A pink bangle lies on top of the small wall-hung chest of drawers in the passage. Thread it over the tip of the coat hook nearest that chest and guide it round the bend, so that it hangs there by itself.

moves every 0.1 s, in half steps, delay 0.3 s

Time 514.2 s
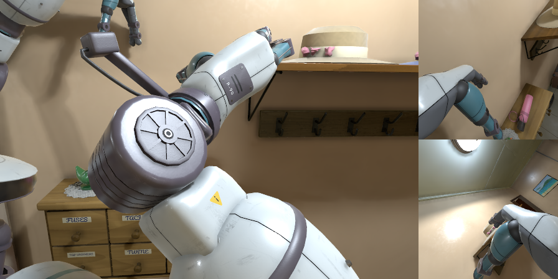C515 R506494361490490599591459505119t521486652i530630654m506630655e555603290 L433477454500600501461501408119t521513652i530370654m506370654e342504432

hold
Ri499500500m500498500
Ri497500500m500476498
Ri494500500m501446482
Ri493500499m502432454
Rm502449448
Rm502477461
Ri499503499
Rm501498492
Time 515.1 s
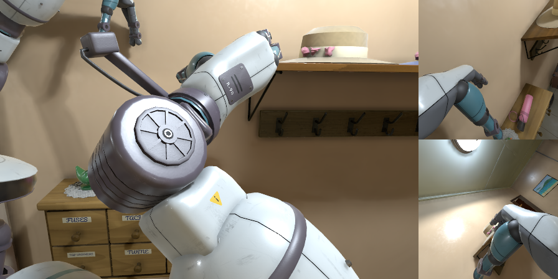C515 R506494361490490599591459505090t521486652i523627654m507566625e555603290 L433477454500600501461501408119t521513652i530370654m506370654e342504432

Rm500500494
hold
Re504500508
Re506500517
hold
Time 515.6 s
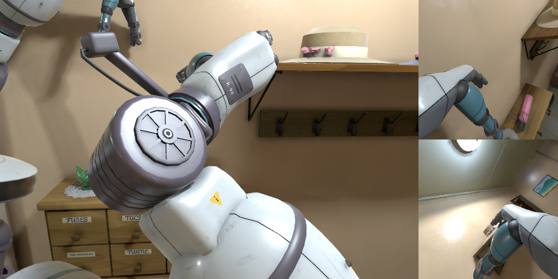C515 R506494361490490599591459505085t521486652i522629653m509554594e555603290 L433477454500600501461501408119t521513652i530370654m506370654e342504432

Re507498522
hold
R500500500e509498529
Re510500531
Re506494530
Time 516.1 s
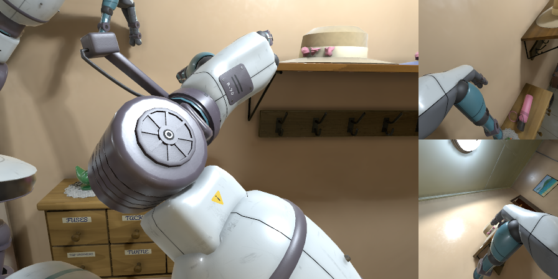C515 R506494361490489599591459505086t521486652i522629653m508555593e556603294 L433477454500600501461501408119t521514652i530370654m506370654e342503432

Re507494532
Re509496540
Re509496544
R502500501e506492543
Re507494550
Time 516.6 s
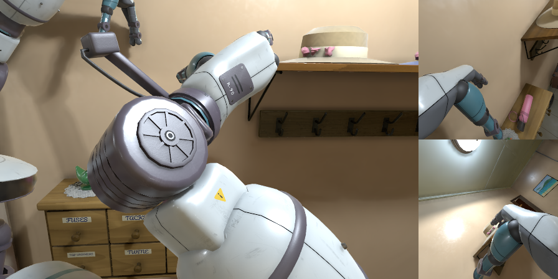C515 R506495361490490599591459505086t521486652i522629653m508555593e558602302 L433477454500600501461501408119t521514652i530370654m506370654e342503431

R499502502t500502501i500498501e504490542
R492506510497500501500t500505502i500494502e500492506
R484514522493500502500t500509501i500491501e495492466
R472524536487500501500t500511501i500490501e494484453
R463534548481498499500t500511500i500490500e490476447
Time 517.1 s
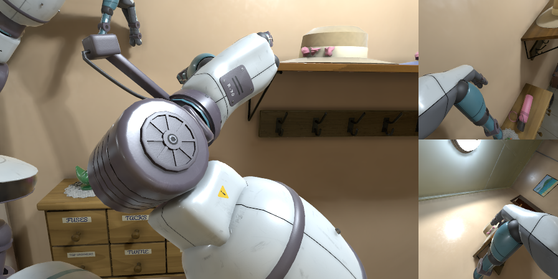C515 R505495362490490599591459505084t521487652i522628653m508555593e560600314 L433477455500600500461501408119t521514652i530370654m506370654e342504432

R462532550481498499500t500510500i500495500e489470443
R467532550483498500500t499504500i499495500e492468476 Le498498499
R469530548484498503500t500501500i500498500
R463536561480498501500t500507501i500491501m500499498
R455538575476500502500t500502500i500498500m500499500e504438599 Le501498496
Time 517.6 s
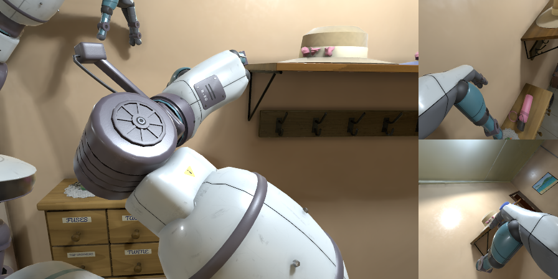C515 R497503373489503599591461511061t522503653i522615655m508555593e558595302 L433477454500600501461501408119t521513652i530370654m506370654e342503432

R448540583474500501500t500505500i500495500m500500499e495430577
R445540580472498500500t500497499i500503499m500500501e488430549
R445542574474498501500t500498500e487434529
R448546572474498501500e483434524
R450550571474498501500t500499500e482436525
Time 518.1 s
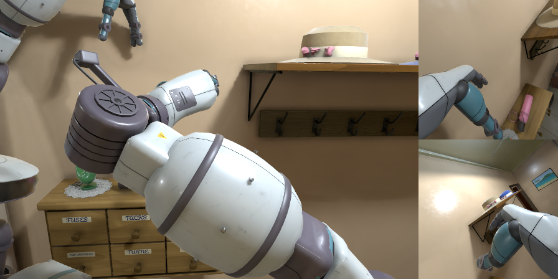C515 R486514392488523597592465520054t521507654i522608655m508554592e558581319 L434478455500600500461500408119t521514652i530370654m506370654e342503431

R452552574476498502500e478438537
R451554576476498502500e476442547
R449556575475498504500e476446555
R448554572476498502500e473450569
R449554571476498502500e467452571
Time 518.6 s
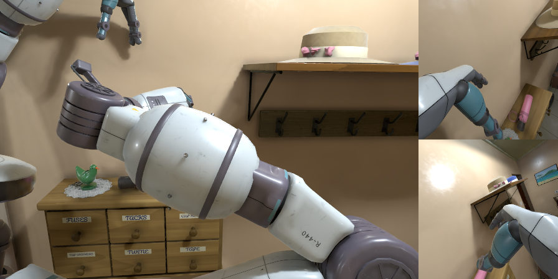C515 R471529411487545588592472528058t521505653i522611654m508554593e553563328 L433477454500600501461501408119t521514652i530370654m506370654e341503431

R449556571474498501500e466452564
R450554573476498502500e463458572
R449552575476498502500e461466582
R448552579474498501500e457460570
R448552579474498501500e454462566
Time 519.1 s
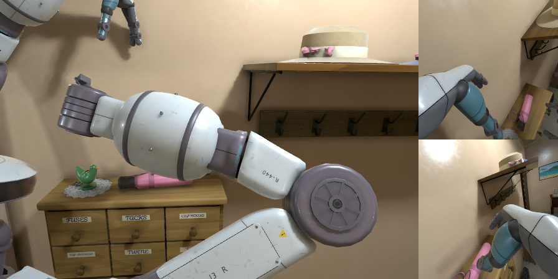C515 R457545431485564575592481534058t521505653i522611654m508554593e545549346 L433477454500600501461501408119t521514652i530370654m506370654e342503431

R448550577476498502500e454476579
R449550575478498502500e452486585
R449552575478498502500e447472564
R457552570480498503500e451476552
R465548560485500501500e463494555
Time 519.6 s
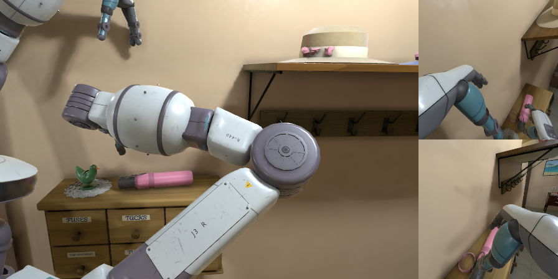C515 R443561451483580557592491539058t521505653i522611654m508554593e533540367 L433477454500600501461501408119t521514652i530370654m506370654e342503431

R479540541491500501500e477508545
R492530523e494510521
R501514509
hold
R500498496
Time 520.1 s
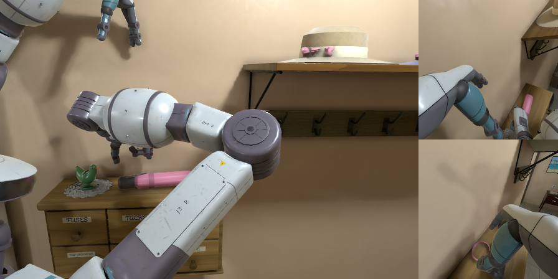C515 R434574466482588545592498540058t521505653i522611654m508554593e522537383 L433477455500600500461500408119t521514652i530370654m506370654e342503431

hold
hold
hold
R501500503
hold
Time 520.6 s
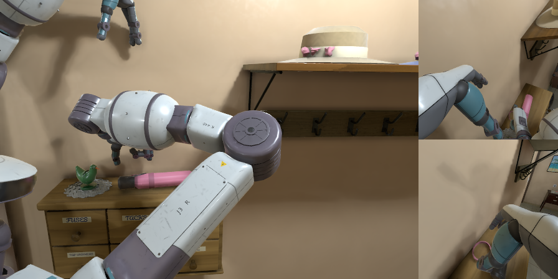C515 R434575466482587545592498540058t521505653i522611654m508554593e522537383 L433477454500600501461501408119t521514652i530370654m506370654e342503431

R500500500
hold
hold
hold
R500512504
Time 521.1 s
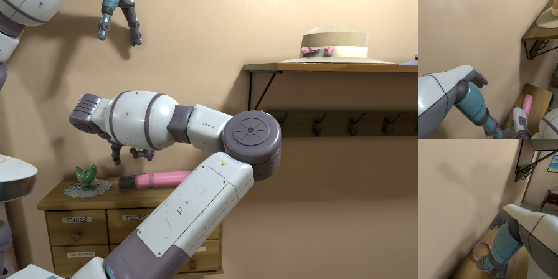C515 R434575467482587545592498540058t521505653i522611654m508554593e522537384 L433477454500600501461501408119t521514652i530370654m506370654e342503431

R500524511
R499542519
R499556525
R500562523
R500556517e502520518
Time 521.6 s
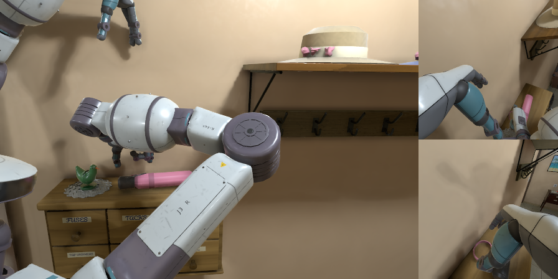C515 R434578468482587545592498540058t521505653i522611654m508554593e522539385 L433477454500600501461501408119t521514652i530370654m506370654e342503431

R499544508e503512510
R500532500
R499522497
R500520500
Rt497500500
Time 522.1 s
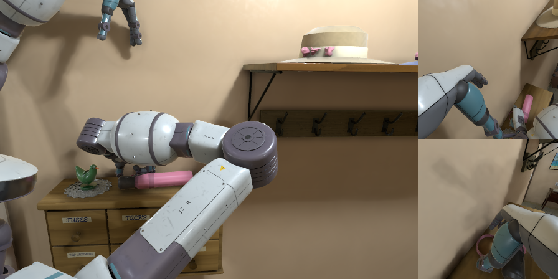C515 R434593473482587545592498540058t522504653i522611654m508554593e522544390 L433477455500600500461501408119t521514652i530370654m506370654e341503431

Rt495499500
Rt493499500
R498516506
Rt494502500i499497501
R496512505t496503500i500495501
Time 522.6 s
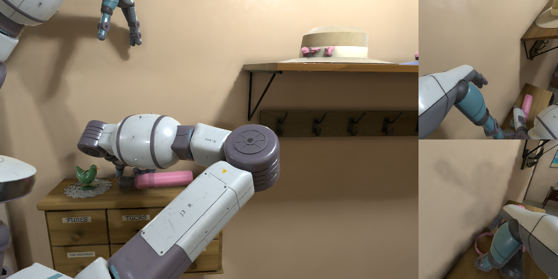C515 R434594472480587545592500540057t525505653i522611654m508554593e523546391 L433477454500600501461501408119t521514652i530370654m506370654e341503431

R496508505t496506500i500492501m500500497
R498506506t497510500i501488500m500499496
Ri500490500
R501498503t498510500i500492500m500500496
R501486503t498512499i500493499m500500496
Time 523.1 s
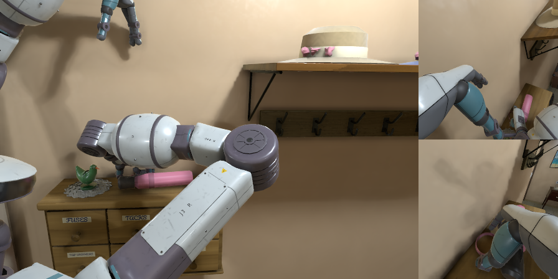C515 R434594472481587545592499540055t524506654i522607655m508554591e523546391 L433477454500600501461501408119t521514652i530370654m506370654e342503431

R502470501t498511499i500492499m500500496
R500454496t499510499i500491499m500500496e495476485
R500444489t500509499i500492499m501500496e495472479
R500442487t500508499i500493499m501500496e495474479
R501460492t500498501i500501501m500501510
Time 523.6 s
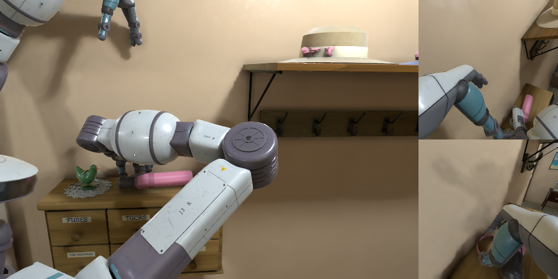C515 R434589472482587545592498540033t522520653i522594654m508553585e522545390 L433477455500600501461501408119t521514652i530370654m506370654e342503431

Rt500499501i500500501
Rt500501501i500499501
R501500503t499504500i500496500 L501500503
Rt499505500i500496500
Rt499505500i500497500
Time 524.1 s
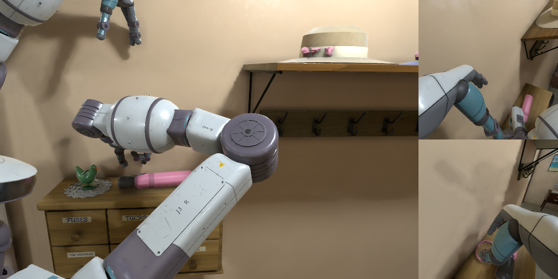C515 R434579470482587545592498540027t522524653i522589655m509554592e521539386 L433477454500600501461501408119t521514652i530370654m506370654e342503431

Rt500504500 L499500497
Rt500501500
Rt501503499i501495499m500500498
R501506503t501500500i500499500
R501510503t500488501i499512501m500500499
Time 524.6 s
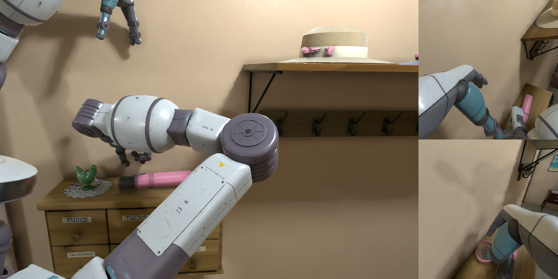C515 R434579470482587545592498540018t521531653i523584655m509555593e521539386 L433477454500600501461501408119t521514652i530370654m506370654e342503431

R499512502t500476501i498526501m500500501
R499514502t500474500i499527500
R499514502
R499516502i500507499
R499516502
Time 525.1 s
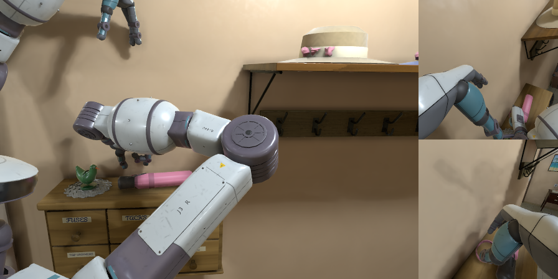C515 R434581471482587545592498540040t521517654i522599656m509555592e521540387 L433477454500600501461501408119t521514652i530370654m506370654e342503431

R501516503
R501516503
R499516502
R499516502
R499516502
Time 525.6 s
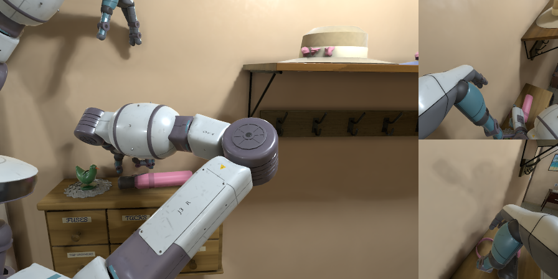C515 R434585471482587545592498540058t522504653i521611655m509555593e522542388 L433477454500600501461501408119t521514652i530370654m506370654e342503431

R499516502
R499518502e499502504
R501520503e499502502
R499520502
R500518500
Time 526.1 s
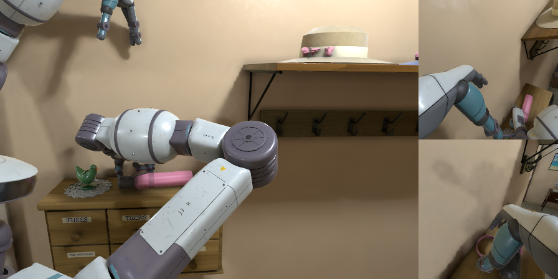C515 R434590472482587545592498540058t522504653i521611655m509555593e522544390 L433477454500600501461501408119t521514652i530370654m506370654e342503431

R500514500
R500512500
Rt499501500
Rt497501500
R499508504
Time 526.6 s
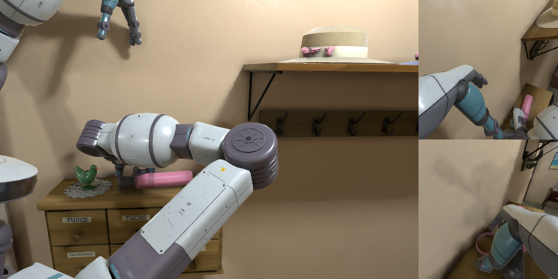C515 R434593472481587545592499540058t523504653i521611655m509555593e523545391 L433477454500600501461501408119t521514652i530370654m506370654e342503431

Rt496502500i500499500
Rt497506500i500496500
Rt498509500i500492500
Rt498513500i500489500
Rt498514500i500488500
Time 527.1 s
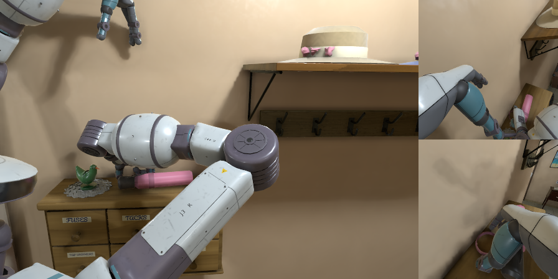C515 R434594472481587545592500540058t524504653i522611654m509555593e523546390 L433477454500600501461501408119t521514652i530370654m506370654e342503431

Rt497513500i500488500
Rt497512500i500488500
Rt497511500i501488500
Rt497502500i500499500
Rt497505499i500496499m500500498
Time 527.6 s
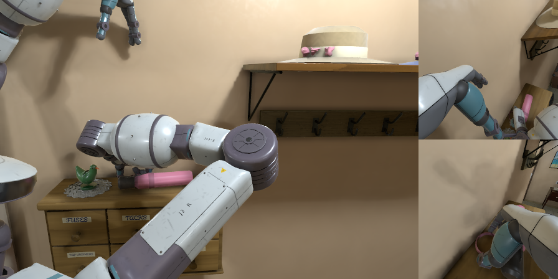C515 R433594472481587545592499540043t525513653i522597655m509555593e523546391 L433477454500600501461501408119t521514652i530370654m506370654e342503431

Rt497509499i500493499m500499496
hold
Rt498512499i501491499m500500496
Ri501491499m500500496
hold
Ri501491499m500500496
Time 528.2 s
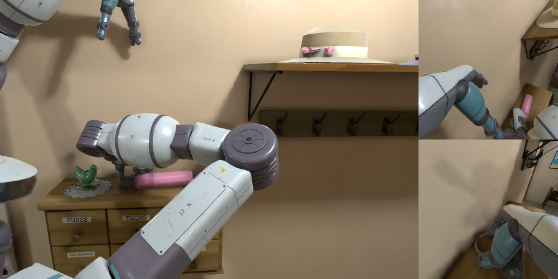C515 R434594472481587545592499540041t524513653i521595655m509554589e523546391 L433477454500600501461501408119t521514652i530370654m506370654e342503431

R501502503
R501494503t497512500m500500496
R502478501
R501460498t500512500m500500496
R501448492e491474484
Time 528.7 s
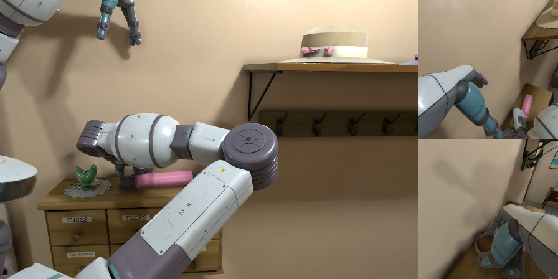C515 R434593472481587545592499540040t524514653i522595654m509554583e523545391 L433477454500600501461501408119t521514652i530370654m506370654e342503431

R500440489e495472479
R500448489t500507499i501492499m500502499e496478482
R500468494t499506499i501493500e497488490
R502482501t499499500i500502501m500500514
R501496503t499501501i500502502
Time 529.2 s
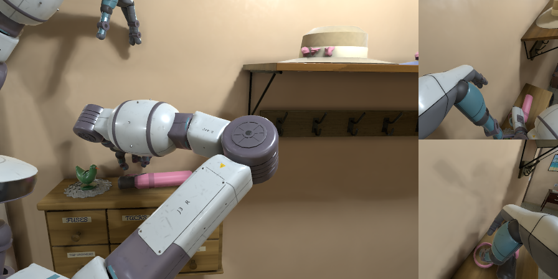C515 R434581470482587545592498540025t523525653i523587654m509554579e522540387 L433477454500600501461501408119t521514652i530370654m506370654e342503431

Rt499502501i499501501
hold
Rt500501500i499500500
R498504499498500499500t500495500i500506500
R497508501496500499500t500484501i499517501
